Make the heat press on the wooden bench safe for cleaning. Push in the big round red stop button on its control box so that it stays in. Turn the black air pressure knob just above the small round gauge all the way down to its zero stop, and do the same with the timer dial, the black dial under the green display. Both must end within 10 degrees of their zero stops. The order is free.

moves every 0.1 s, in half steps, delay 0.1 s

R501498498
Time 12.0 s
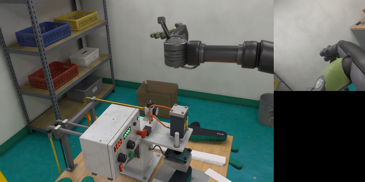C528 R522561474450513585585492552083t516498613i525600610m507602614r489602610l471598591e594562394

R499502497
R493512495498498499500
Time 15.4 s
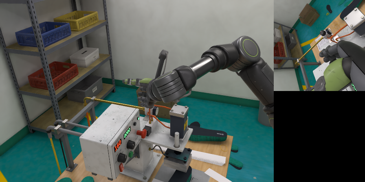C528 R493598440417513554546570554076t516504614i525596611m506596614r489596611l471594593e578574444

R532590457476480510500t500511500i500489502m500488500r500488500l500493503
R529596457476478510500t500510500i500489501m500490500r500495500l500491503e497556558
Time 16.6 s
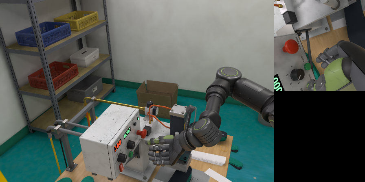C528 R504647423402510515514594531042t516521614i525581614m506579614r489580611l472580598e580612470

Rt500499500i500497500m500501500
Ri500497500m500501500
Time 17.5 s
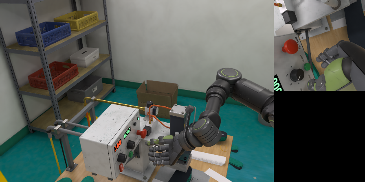C528 R503647423402510514514594531038t517525613i525581614m506578614r489580611l472581598e580612470

Rm500501500l500499500
R493500500
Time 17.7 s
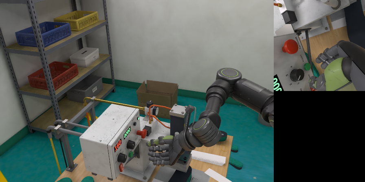C528 R503647423402510514514594531034t517528612i525578614m506577614r489580611l472580598e580612470

R475500505502502501500
R459502511501504503500
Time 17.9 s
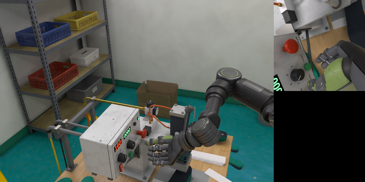C528 R502647423402510514514594531040t516522613i525579614m506578614r489580611l472580598e580612470

R448502516501506503500
R449500518
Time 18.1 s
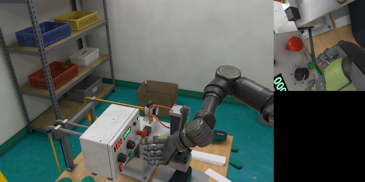C528 R497647425402509516514594531041t516522613i525579614m506578614r489580611l472580598e579609469

R455498516
R469498513t500506500i500499500m500495500r500494500
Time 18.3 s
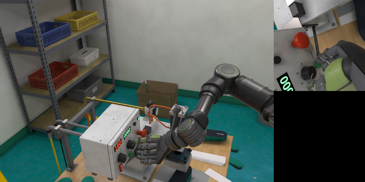C528 R492647427402509518514594531041t516522613i525579614m506578614r489580611l472580598e577607467

R479498510t500511500i500494500m500489500r500489500l500494501
R489498505t500505500i500500501m500495500r500495500l501500500
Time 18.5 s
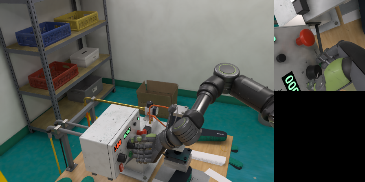C528 R489647428402509517514594531037t516524613i525578614m506576614r489577611l472580598e576606466

Rt500504500i500500501m500495500r500495500
Rt500504500i500498500m500501500r500495500l501500500
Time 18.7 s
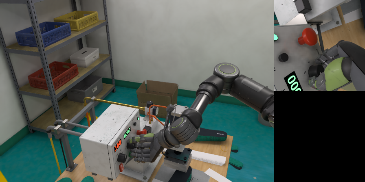C528 R488647429402509517514594531029t516529613i525577614m506572614r489572611l472578598e576606466

Rt500504500i500496500l500499500
Rt500504500i500499500r500495500
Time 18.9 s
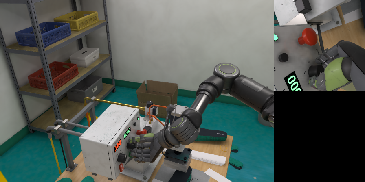C528 R488647429402509517514594531027t516530613i525576614m506572614r489569611l473578598e576606466

Rt500500499i500498500r500495500
Rt500499500i500497500r500495500
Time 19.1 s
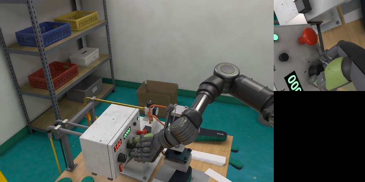C528 R488647429402509517514594531026t516532614i525574614m506573614r489566611l472577598e576606466

Rr500495500l500501500
Ri500497500r500494500
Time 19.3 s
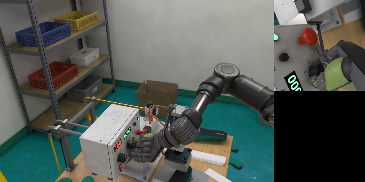C528 R488647429402509517514594531026t516531613i525573614m506573614r489563611l472577598e576606466

Ri499500500r500496500
Rt502517494i499492499m500495499r500506500l500494501
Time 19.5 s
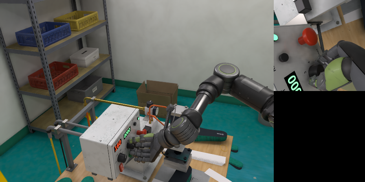C528 R488647429402509517514594531026t516530614i525572614m506573614r489560612l472578598e576606466

R499498497t504529487i499486498m500492498l500491501
R499498497504500498500t503526489
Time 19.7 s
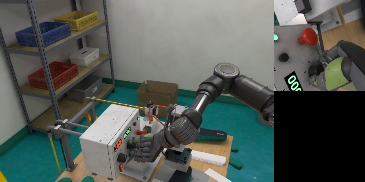C528 R488647429402509517514594531023t516533613i525572614m506572614r489562612l472576599e576606466

R501500498513500495500t504528487i499484497m500491497
R499500497524500490500
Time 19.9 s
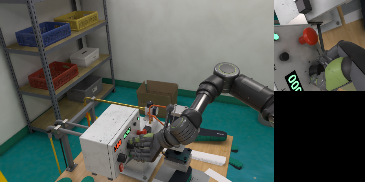C528 R488647429402510518515593532021t516534612i525571614m506572614r489567612l472570599e576605466

R499498497535500485500t505531484i498482496m500490497
R499498497542500480500t505534481i498480495m500489497
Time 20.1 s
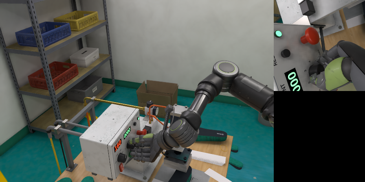C528 R488647429402512519519589541021t518534612i525571614m506572614r489567612l472570599e574602464

R499498497548500479500t505537478i498477494m500488496
R501500498549500478500t504536478
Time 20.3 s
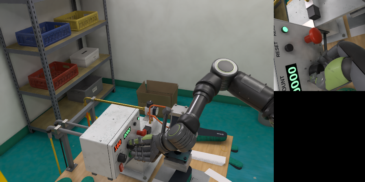C528 R488647428403516521525580554020t518535612i524572614m506572614r489567612l472570599e570598459

R501500498551500479500i499476494
R501500498549500478500
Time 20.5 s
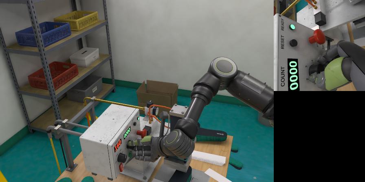C528 R488647428405519524530568567020t518535612i524572614m506572614r489567612l472570599e567595453

R501500498549500478500
R500500500551500479500
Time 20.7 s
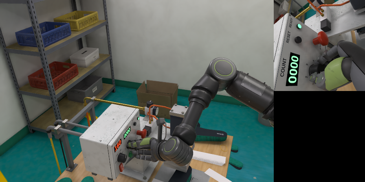C528 R487647428406522527535553577020t518536612i525572614m506572614r489567612l472570599e564592447

R502500501552500477500
R502500501548500479500
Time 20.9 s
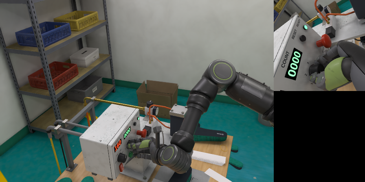C528 R487647428408524531538536585020t518536612i525572614m506572614r489567612l472570599e561591441

R502498501544500482500t503535479
R502498501535500485500
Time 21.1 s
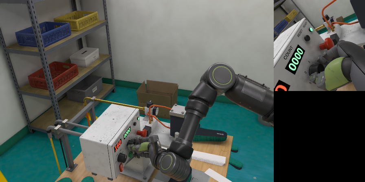C528 R487647428410526535540518590020t518536612i525572614m506572614r489567612l472570599e559591436

R502498501527500489500
R503498502517500492500t501519492i499488498m500493498
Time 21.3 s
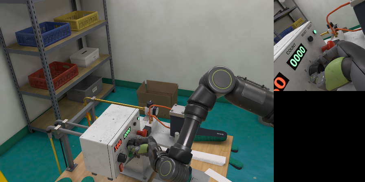C528 R487647427411526538541506591020t517536612i525572614m506572614r489567612l472570599e557592432

R503498502509500497500t501500500i501500500m500499500
R505498503t500499500i500501500m500501500r500501500l500501500
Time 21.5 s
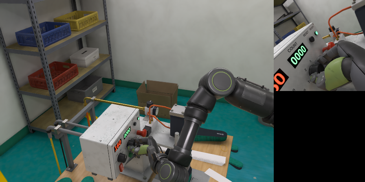C528 R487647427412526540541500591021t518535612i525572614m506572614r489567612l472570599e556592430

Rt499499500i500501500m500502500r500502500l500502500
Rt499499499i500502500m500503500r500503500l500503500
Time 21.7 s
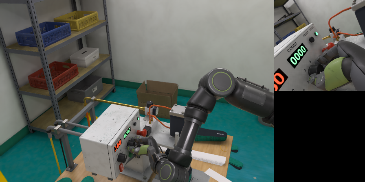C528 R488647428412526540541500591024t519532613i525573614m506573614r489567612l472570599e556592429

Rt499499499i500503500m500503500r500504500l500503500
Rt499491500i500507500m500507500r500511500l500508499
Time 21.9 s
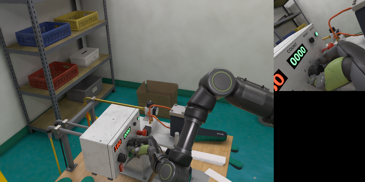C528 R488647428412526540541500591027t518531613i525574614m506574614r489569612l472572599e556592430

Rt498489500i500505500m500505500l500507499
Rt498489501i500503500m500503500
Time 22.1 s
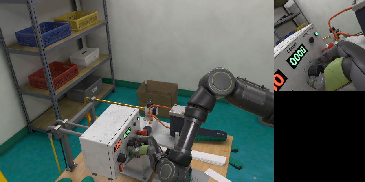C528 R488647428412526540541500591034t518527612i525578614m506578614r489575612l472576599e556592430

R512498493t499495501
R526498486t499499501e505484486
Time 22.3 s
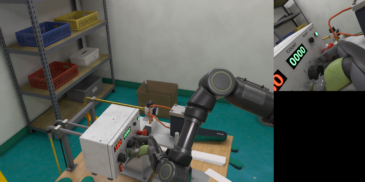C528 R488648428412526540541500591042t517521613i525579614m506579614r489579612l472579598e556592430

R545496484496500499500l500501500e514466483
R558496486490500500500e522460493
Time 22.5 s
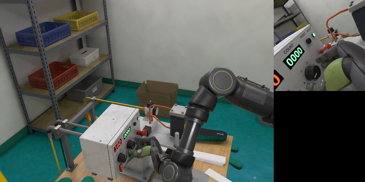C528 R491648427412526540541500591043t516520613i525579614m506579614r489580612l472579598e557591429

R566496499484500499500t500501500e528458509
R566496513481500499500e534458525
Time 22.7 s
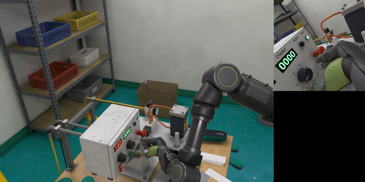C528 R497647425412528538541504591042t516521614i525579614m506579614r489580612l472580598e559587428

R547496530481500499500e535468541
R523498540483500500500
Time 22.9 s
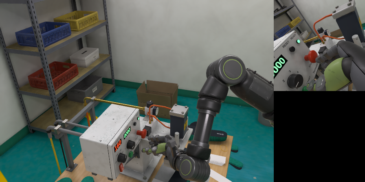C528 R503647427412531536541510591042t516521614i525579614m506579614r489580612l472580598e562582430

R498498538486500500500
R482498526
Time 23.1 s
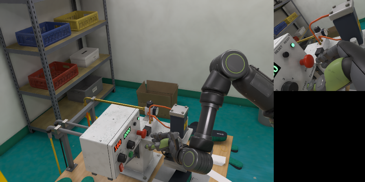C528 R505647432412533534540516590042t516521614i525579614m506579614r489580612l472580598e566580435

R475498515
R479500510
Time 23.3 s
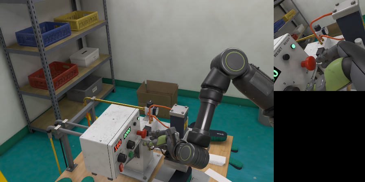C528 R502647434412533533540517590042t516521614i525579614m506579614r489580612l472580598e567580438

R483498508
R486498507
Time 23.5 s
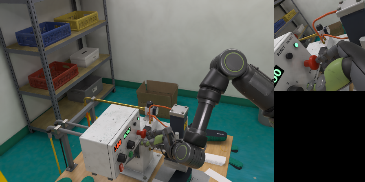C528 R500647435412533533541517590042t516521614i525579614m506579614r489580612l472580598e567581438

R486498507
R487500505
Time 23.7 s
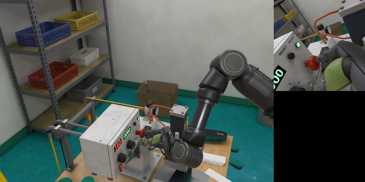C528 R499647436412533534541517590042t516521614i525579614m506579614r489580612l472580598e567581438

R485500504
hold
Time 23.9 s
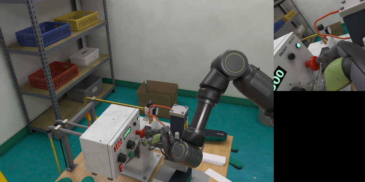C528 R499647436412533534541517590042t516521614i524579614m506579614r489580612l472580598e566581438

hold
R498498499t500499500i501501500m500501500l500501500
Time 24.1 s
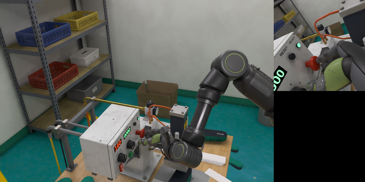C528 R499647436412533534542517589042t516521614i524579614m506579614r489580612l472580598e566581438

R509492494
R521476490498498499500i501501500
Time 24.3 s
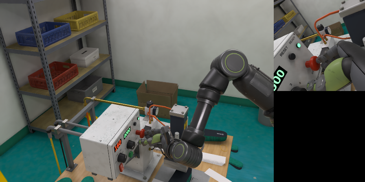C528 R499647436412533534541517590043t516521614i524579614m506580614r489580612l472580598e566581438

R530454489498500496500i501500500
R531428494495502489500
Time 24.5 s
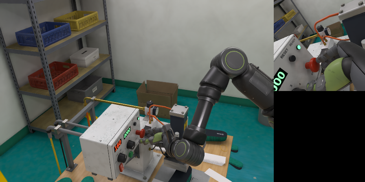C528 R501644435412534533541518589044t516520614i525580614m506580614r489580612l472581598e568580439

R524412504490504479500
R513404523486506471500
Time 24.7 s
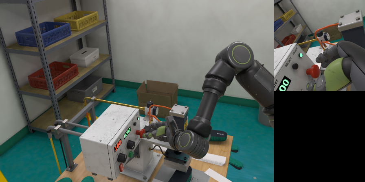C528 R504636435414539533543517589043t516520614i525579614m506580614r489580612l472581598e572577442

R503400541485508468500e551494549
R498408557486506467500e526536569
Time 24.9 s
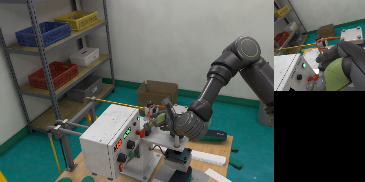C528 R505627438420550533546517587043t516520614i525579614m506580614r489580612l472581598e579574447

R495418572486506467500e503566574
R492440589486508467500e495570560
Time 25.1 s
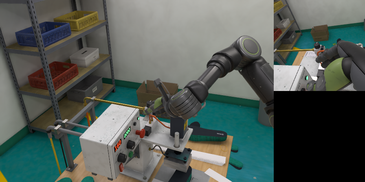C528 R505618444427561531550516585043t516520614i525579614m506580614r489580612l472581598e582577453

R492454601486508467500e494552537
R494474605488508468500e497534522
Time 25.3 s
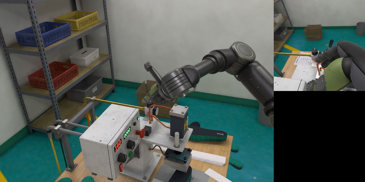C528 R504612454436571529554515583043t516520614i525579614m506580614r489580612l472581598e582584460

R496490606488508468500
R497508607488508468500
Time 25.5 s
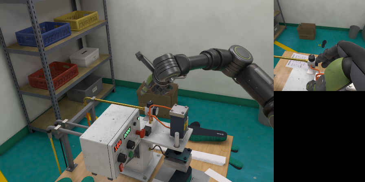C528 R504610465446580526558513581043t516520614i525579614m506580614r489580612l472581598e582588462

R498522605488508468500
R499538601488508468500
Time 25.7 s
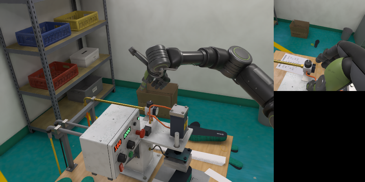C528 R504612475456587523561510579043t516520614i525579614m506580614r489580612l472581598e581589463

R501550595488508468500
R502564586489508466500
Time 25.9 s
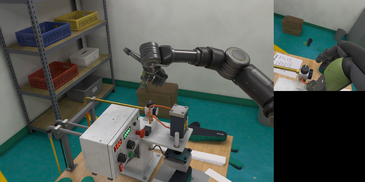C528 R504616485467593519564507576043t516520614i525579614m506580614r489580612l472581598e579589462

R503572577490506469500
R503578560495504482500
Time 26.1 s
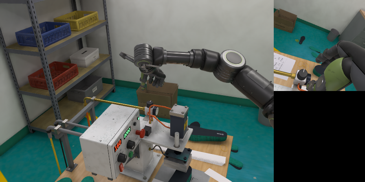C528 R505623494479597515567503574043t516520614i525579614m506580614r489580612l472581598e576591460

R504580544500502493500
R506578526
